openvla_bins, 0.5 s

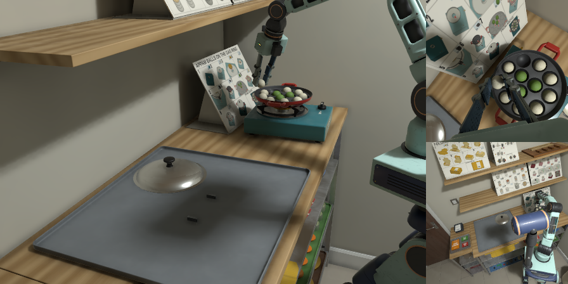R 180 -235 1554, -15 74 65, 88 -19 43, 32. Base. Camera 595, -2 -92 -39

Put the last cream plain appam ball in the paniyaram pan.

174 114 188 124 148 134 59 128 128 128
